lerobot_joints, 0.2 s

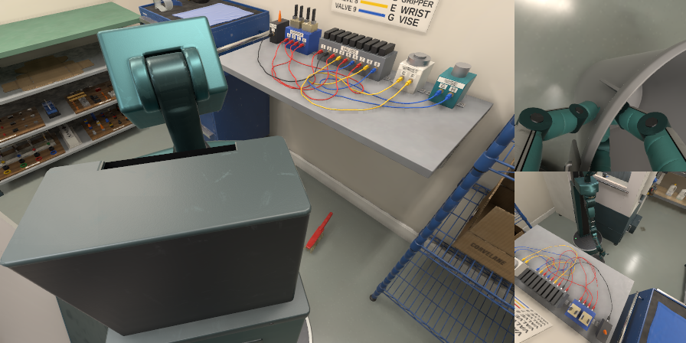R joints -1 13 49 38 -58 53, 462 41 233, 32 -13 -94, 18 -96 20, 0, tips 0 -12 151, 4 2 151, -6 3 152. Torso joints 312. Base. Camera -257 -50 1391, 69 -10 -72, -18 -98 -3
{"j1.pos": -0.7, "j2.pos": 12.5, "j3.pos": 48.5, "j4.pos": 37.6, "j5.pos": -57.9, "j6.pos": 53.0, "grip.pos": 0, "thumb_x.pos": 0.0, "thumb_y.pos": -11.6, "thumb_z.pos": 151.3, "index_x.pos": 4.2, "index_y.pos": 2.4, "index_z.pos": 151.0, "middle_x.pos": -5.7, "middle_y.pos": 3.3, "middle_z.pos": 152.0, "t1.pos": 312.2, "forward.pos": 0.0, "left.pos": 0.0, "turn_left.pos": 0.0}

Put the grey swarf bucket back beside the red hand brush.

{"j1.pos": -1.2, "j2.pos": 12.3, "j3.pos": 48.9, "j4.pos": 37.0, "j5.pos": -57.3, "j6.pos": 54.0, "grip.pos": 24, "thumb_x.pos": 0.0, "thumb_y.pos": 14.3, "thumb_z.pos": 135.2, "index_x.pos": -26.8, "index_y.pos": -15.6, "index_z.pos": 120.0, "middle_x.pos": 28.3, "middle_y.pos": -16.7, "middle_z.pos": 119.0, "t1.pos": 312.2, "forward.pos": -0.1, "left.pos": 0.0, "turn_left.pos": 0.0}
